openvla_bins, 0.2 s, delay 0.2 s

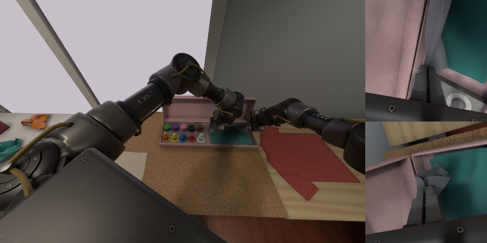R 399 17 747, 1 20 98, -2 98 -20, 2. L 195 15 750, 2 21 98, -2 98 -21, 2. Base. Head 30 47. Camera 1464, 0 -68 -73

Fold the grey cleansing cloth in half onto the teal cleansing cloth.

128 138 128 129 128 128 0 128 137 128 129 127 127 0 128 128 128 128 128
